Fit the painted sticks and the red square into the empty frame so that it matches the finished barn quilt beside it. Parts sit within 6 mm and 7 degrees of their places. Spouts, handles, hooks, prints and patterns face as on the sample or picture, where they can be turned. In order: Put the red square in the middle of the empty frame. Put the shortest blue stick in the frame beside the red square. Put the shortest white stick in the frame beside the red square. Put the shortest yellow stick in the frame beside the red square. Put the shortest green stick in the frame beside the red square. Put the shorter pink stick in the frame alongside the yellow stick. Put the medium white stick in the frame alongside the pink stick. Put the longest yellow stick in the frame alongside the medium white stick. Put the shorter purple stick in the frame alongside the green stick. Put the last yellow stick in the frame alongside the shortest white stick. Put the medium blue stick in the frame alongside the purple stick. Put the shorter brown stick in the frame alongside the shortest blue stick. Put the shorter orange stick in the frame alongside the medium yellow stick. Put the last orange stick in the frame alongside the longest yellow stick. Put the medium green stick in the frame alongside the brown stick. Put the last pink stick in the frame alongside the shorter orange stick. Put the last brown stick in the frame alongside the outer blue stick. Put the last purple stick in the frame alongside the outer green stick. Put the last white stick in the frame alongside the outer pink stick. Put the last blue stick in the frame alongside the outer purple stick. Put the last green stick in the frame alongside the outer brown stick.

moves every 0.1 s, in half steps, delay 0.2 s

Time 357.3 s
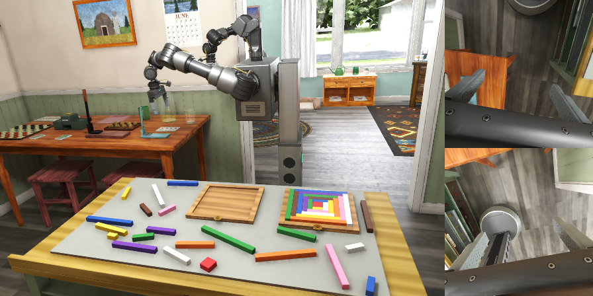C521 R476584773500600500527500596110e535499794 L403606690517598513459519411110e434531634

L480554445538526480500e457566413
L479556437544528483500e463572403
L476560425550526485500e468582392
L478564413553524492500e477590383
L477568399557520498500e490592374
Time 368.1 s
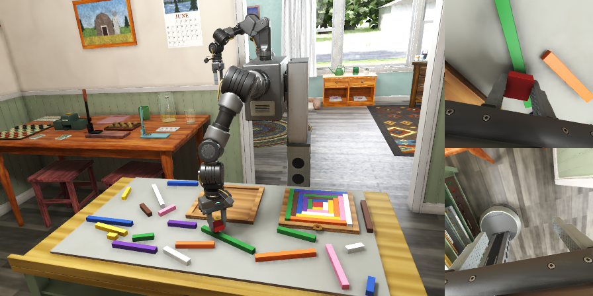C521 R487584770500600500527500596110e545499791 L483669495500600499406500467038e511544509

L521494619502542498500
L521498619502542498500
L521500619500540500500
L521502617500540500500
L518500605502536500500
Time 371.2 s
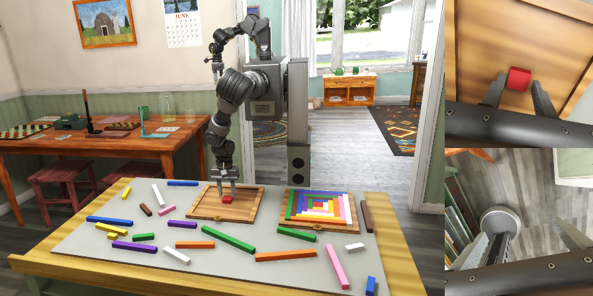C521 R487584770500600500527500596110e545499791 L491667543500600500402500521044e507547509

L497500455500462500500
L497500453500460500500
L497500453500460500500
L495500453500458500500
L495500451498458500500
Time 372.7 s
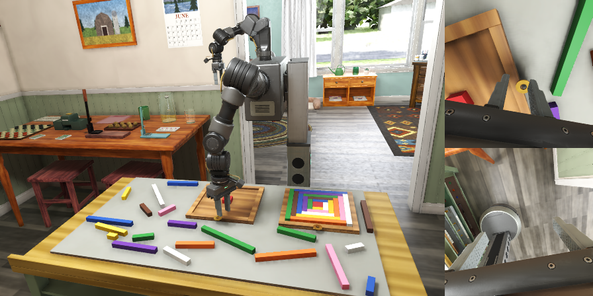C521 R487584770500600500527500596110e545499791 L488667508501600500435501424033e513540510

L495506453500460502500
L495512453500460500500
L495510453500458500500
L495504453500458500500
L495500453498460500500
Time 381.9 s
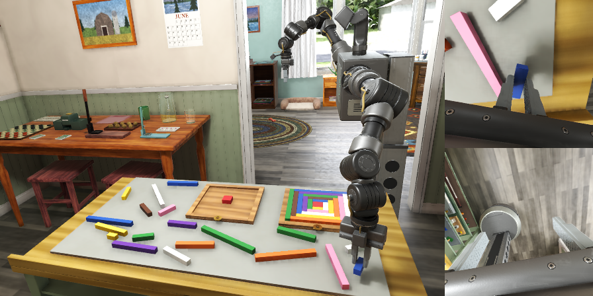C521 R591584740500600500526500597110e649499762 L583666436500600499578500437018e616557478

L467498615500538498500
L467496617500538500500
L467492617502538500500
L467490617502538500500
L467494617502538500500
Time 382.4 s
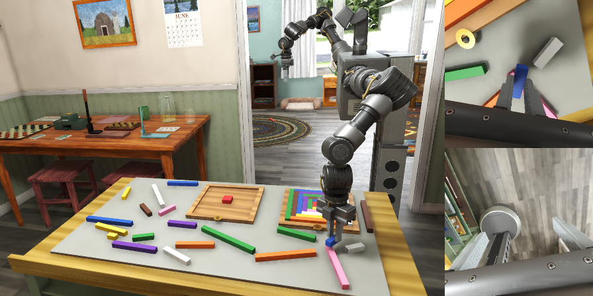C521 R591584740500600500526500597110e649499762 L575665466500600499552500414018e618552478

L467498615500538500500
L465502617500538500500
L465500615500538498500
L465500617502538498500
L467500615502538500500
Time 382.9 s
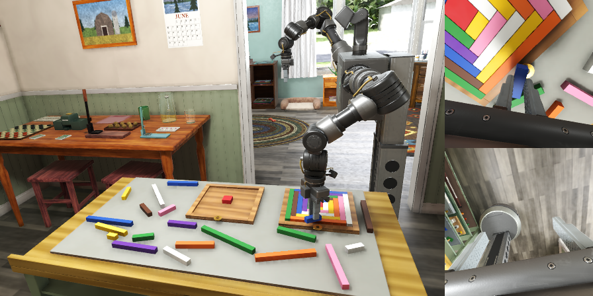C521 R591584740500600500526500597110e649499762 L566664495499600500520500402018e611559479

L467500615500536500500
L467500615500536500500
L468500603500534500500
L474500586500530500500
L483498562500520500500e450526529
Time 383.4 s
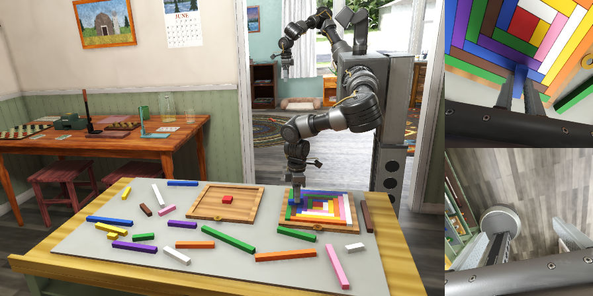C521 R591584740500600500526500597110e649499762 L557664524500600500487500401018e595575485

L489496541500512500500e466512520
L496496520500506500500e481502512
L499500506
hold
hold
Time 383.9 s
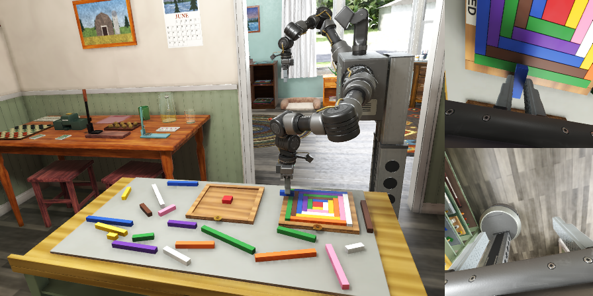C521 R591584740500600500526500597110e649499762 L554664536500600500474500403018e587579489

hold
B503500500
B512500500
B525500499
B539500499
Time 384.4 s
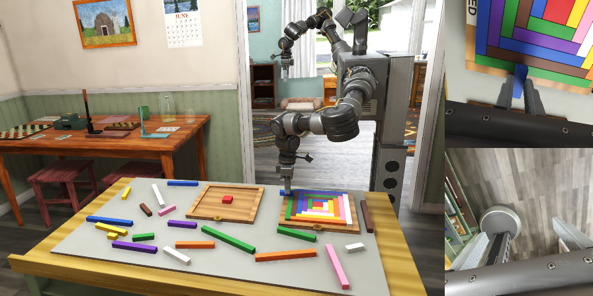C521 R590584740500600500526500597110e647499762 L553664536500600500474500403018e585579490

B551500498
B558500498
B563500498
B565500498
B565500498
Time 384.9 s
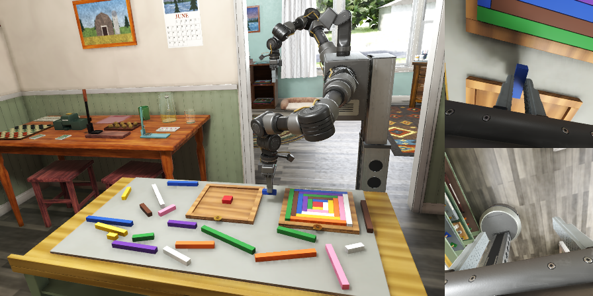C521 R567584747500600500526500596110e623499769 L530664543500600500474500404018e560579497

B560500498
B552500499
B543500499
B530500499
B517500499
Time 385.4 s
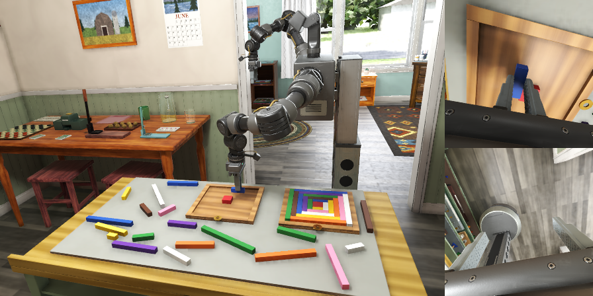C521 R538585756501600500527500596110e595499777 L499664552500600500473500404018e531579505

hold
hold
hold
hold
hold
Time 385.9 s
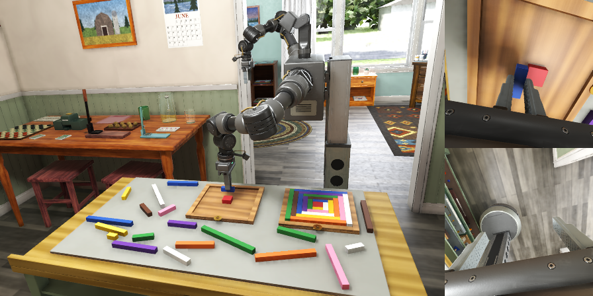C521 R533584757500600500527500596110e592499778 L494664554500600500473500404018e526579506

L507510495
L515516490500498498500
L515512492
L506504497
hold
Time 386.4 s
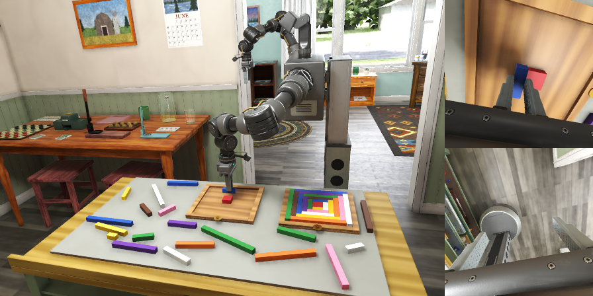C521 R533584757500600500527500596110e591499778 L496666552500600500474500404018e528579506

hold
hold
L502512500
L504522500
L502524498
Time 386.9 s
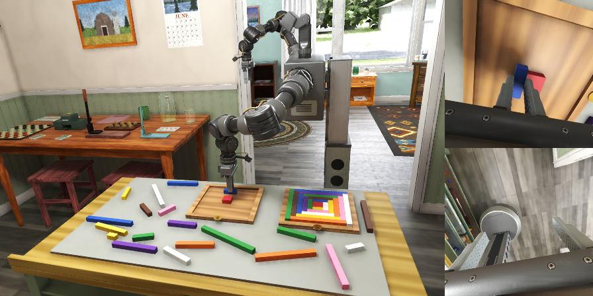C521 R533584757500600500527500596110e591499778 L496666552501600500474500403018e528579506

L498516498
L498510498500502502500
L500506498500500502510
hold
L500500500500500500500
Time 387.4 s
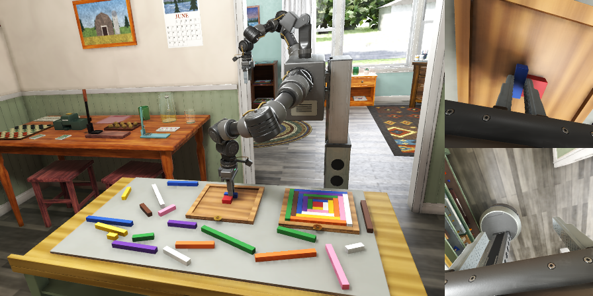C521 R533584757500600500527500596110e591499778 L496671552500600500473500404018e528581506

L500500500
L500498500500500500505
L502486498500502500500
L505474494500504500500
L511478487500512500500
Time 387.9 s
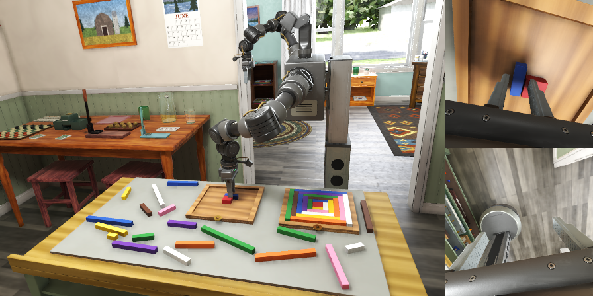C521 R533584757500600500527500596110e591499778 L496671552500600500473500404033e528580505

L521490476500520500500
L530498465500530500500
L535500458500536500500
L539500454500540500500
L539500454500540500500
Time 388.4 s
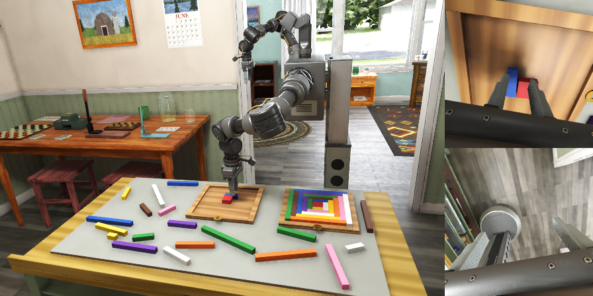C521 R533584757500600500527500596110e591499778 L501667546500600500457500410033e535574501

L539500454500540500500
L539500454500540500500
L539500454500540500500
L541500454500540500500
L539498454500540500500
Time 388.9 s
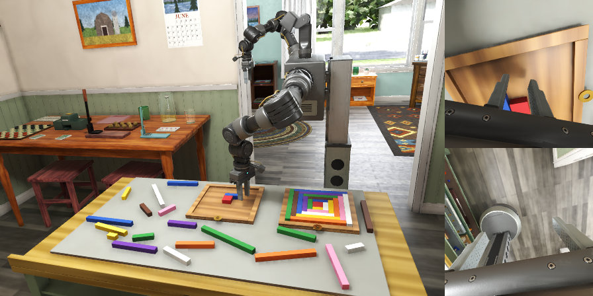C521 R533584757500600500527500596110e591499778 L511667535500600500429500430033e547564496

L539498454500540500500
L539500454500540500500
L539500454500540500500
L539500454500540500500
L539500456500540500500e534472498
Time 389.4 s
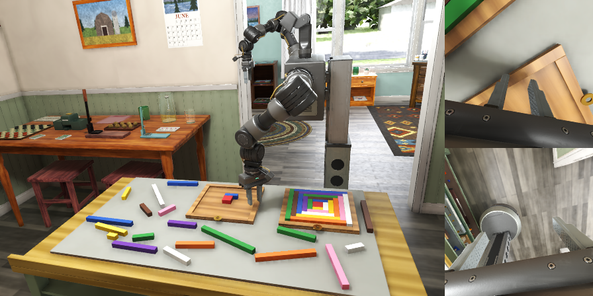C521 R533584757500600500527500596110e591499778 L521667523500600500409500459033e556554495

L539500454500540500500
L539498454500540500500
L539498454500542500500
L539500454500542500500
L539500454500540500500
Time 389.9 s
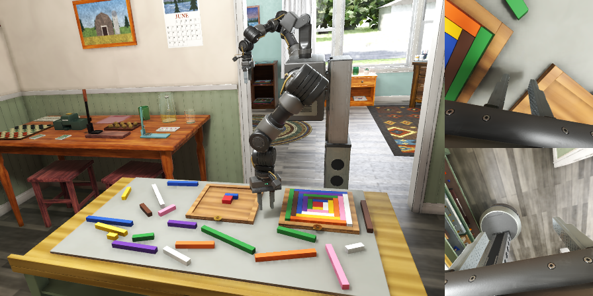C521 R533584757500600500527500596110e591499778 L531667511500600500400500493033e563546495

L539500456500540500500
L539500454500540500500
L539500454500540500500
L539500454500540500500
L541500454500540500500
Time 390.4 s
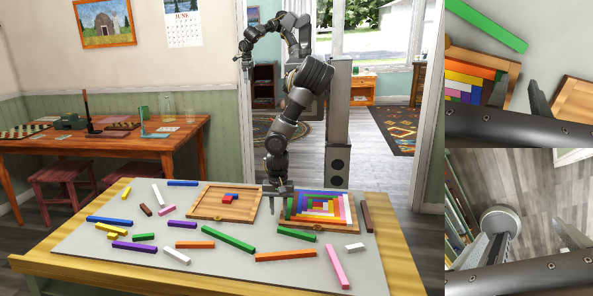C521 R533584757500600500527500596110e591499778 L541667500500600500404500529033e568541496

L539500454500540500500
L539498454500540500500
L539498454500542500500e512494501
L539500456500540500500
L539500454500540500500
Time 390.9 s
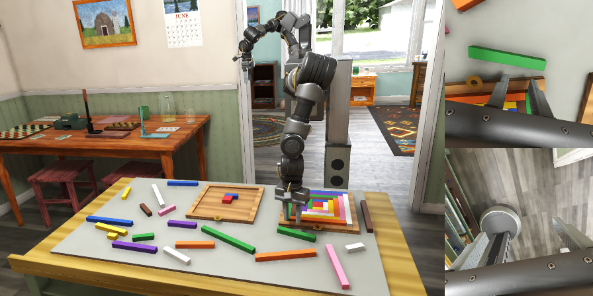C521 R533584757500600500527500596110e591499778 L551667488500600501421500561033e570538496

L539500454500540500500
L539504454500540500500
L539506456500540500500
L539504456500540500500
L537500456500540500500
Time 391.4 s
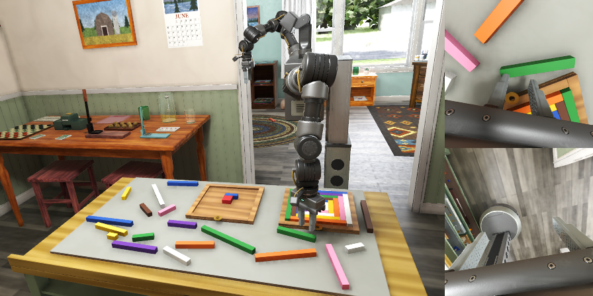C521 R533584757500600500527500596110e591499778 L561668476500600501447499585033e570539496

L535498460498536500500
L528498467498528500500
L518498480500516500500
hold
hold
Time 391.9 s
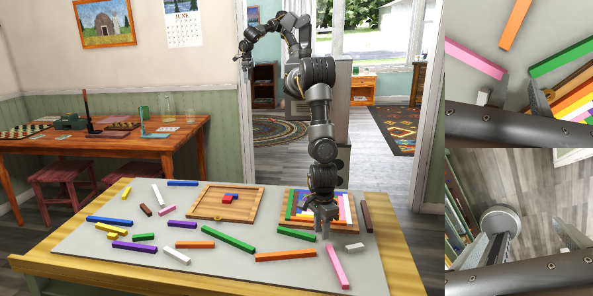C521 R533584757500600500527500596110e591499778 L570668467500600500474500597033e569541495

hold
L504500496500504500500
L507500491500508500500
L507500493
hold
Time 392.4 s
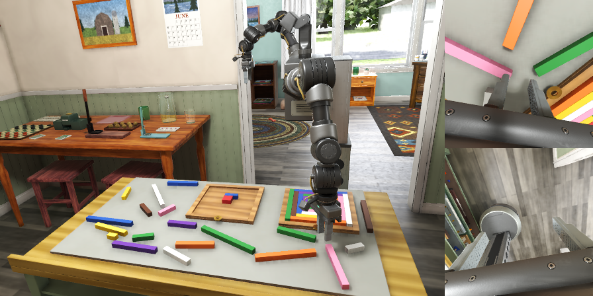C521 R533584757500600500527500596110e591499778 L571668465500600501478500598033e569541495

L500500500
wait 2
B495500500
B483500501
B468500502
B457500503
